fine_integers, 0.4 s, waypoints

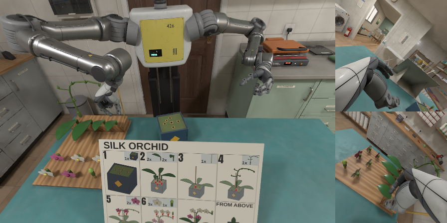R 468 -240 158, -3 19 -98, -17 -97 -18, 10, tips 16 32 134, 16 69 135, 7 47 81, -11 44 72. L 423 352 200, 34 -90 -26, -93 -36 0, 61, tips 12 -12 134, 25 -90 135, 6 -89 135, -11 -44 71. Base. Camera 1025 -40 593, -78 4 -63, 8 100 -5
46785,-23978,15847,-29454,2495,750,970,1550,3215,13442,1633,6894,13504,687,4715,8052,-1092,4350,7158,42285,35238,20002,16942,-11704,13025,6117,1230,-1213,13375,2533,-8976,13509,637,-8923,13478,-1062,-4357,7104,0,0,0

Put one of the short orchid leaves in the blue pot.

41105,-26541,9422,-31249,2515,998,1007,1556,3198,13445,1586,6955,13509,675,4633,8036,-1094,4349,7167,42270,35228,20033,16946,-11705,13026,6129,1255,-1182,13379,2534,-8992,13510,638,-8938,13482,-1060,-4357,7113,-1,-5,-2
